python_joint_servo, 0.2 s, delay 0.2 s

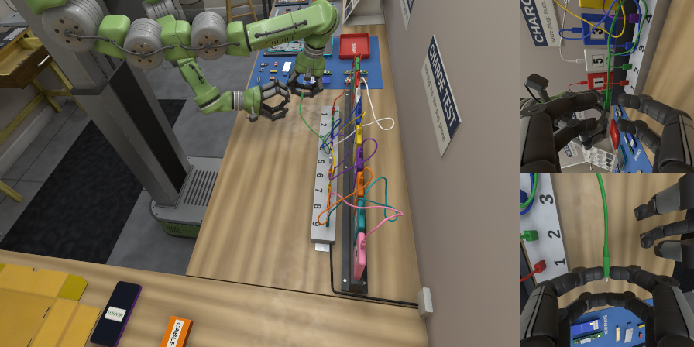R joints -16 58 16 20 131 139 -36, 619 -23 113, -24 0 -97, -97 0 24, 2, tips 19 -9 130, 18 9 131, -18 5 128, -18 -5 129. L joints -53 -4 53 43 80 84 -124, 584 -88 131, 93 28 -22, -23 -1 -97, 24, tips 18 20 131, 18 -20 131, -18 -20 131, -18 20 130. Torso joints 680. Base. Camera 720 -849 756, -22 58 -78, 97 18 -14
right.servo_j([-0.285, 1.018, 0.287, 0.353, 2.290, 2.418, -0.624])
right.gripper.move(0.002)
right.move_thumb(0.019, -0.009, 0.130)
right.move_index(0.018, 0.009, 0.131)
right.move_middle(-0.018, 0.005, 0.128)
right.move_ring(-0.018, -0.005, 0.129)
left.servo_j([-0.926, -0.074, 0.925, 0.748, 1.397, 1.459, -2.158])
left.gripper.move(0.024)
left.move_thumb(0.018, 0.020, 0.131)
left.move_index(0.018, -0.020, 0.131)
left.move_middle(-0.018, -0.020, 0.131)
left.move_ring(-0.018, 0.020, 0.130)
torso.move(0.680)
base.move(0.000, 0.000, 0.000)

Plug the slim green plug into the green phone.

right.servo_j([-0.285, 1.017, 0.288, 0.352, 2.289, 2.418, -0.625])
right.gripper.move(0.000)
right.move_thumb(0.018, 0.012, 0.113)
right.move_index(0.018, -0.023, 0.100)
right.move_middle(-0.018, -0.023, 0.102)
right.move_ring(-0.018, 0.023, 0.102)
left.servo_j([-0.849, 0.011, 0.860, 0.694, 1.433, 1.349, -2.100])
left.move_thumb(0.018, 0.019, 0.130)
left.move_index(0.018, -0.021, 0.130)
left.move_ring(-0.018, 0.020, 0.131)
